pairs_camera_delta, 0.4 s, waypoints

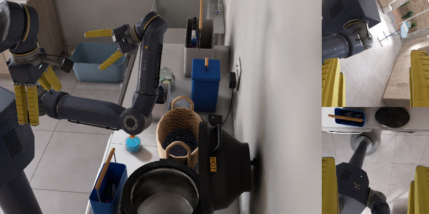R -307 -2 908, 2 75 66, -18 65 -73, 110. L -241 -202 1268, -91 31 28, -37 -91 -20, 100. Camera 1282, -2 -75 -66

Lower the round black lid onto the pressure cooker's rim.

R: position x=+0 y=+0 z=+0 rotation rx=+0.0 ry=+0.0 rz=+0.0 | L: position x=+0 y=+62 z=-62 rotation rx=+11.8 ry=-10.0 rz=-13.9 grip=-6
